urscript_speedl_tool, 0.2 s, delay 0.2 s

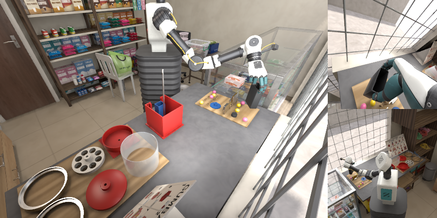R 495 405 706, 18 98 -1, -8 1 -100, 75, tips 15 1 125, 23 91 125, 6 91 125, -10 42 56, -22 41 51. Base. Camera 584, -2 61 79, 100 3 0

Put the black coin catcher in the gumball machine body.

speedl(in_tool([-0.014, -0.009, -0.043, 0.12, 0.03, -0.68]), a=5)
rq_move(95)
set_thumb([0.000, 0.000, 0.000])
set_index([0.000, 0.000, 0.000])
set_middle([0.000, 0.000, 0.000])
set_ring([0.000, 0.000, 0.000])
set_little([0.000, 0.000, 0.000])
set_base([0.000, 0.000, 0.00])
